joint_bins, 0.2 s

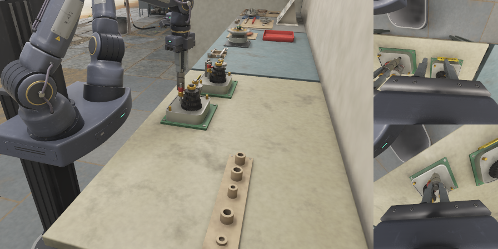R joints -63 53 -14 72 -1 72 75, 363 193 1020, -1 0 -100, 38 92 0, 15. L joints -34 -17 -43 113 -32 78 -2, 285 376 1066, 0 0 -100, 1 100 0, 41. Torso joints 518. Base. Camera 679 -784 1358, -25 84 -49, 96 29 0

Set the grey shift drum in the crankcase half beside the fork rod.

128 128 128 129 128 127 128 0 128 128 128 128 128 128 128 96 128 128 128 128
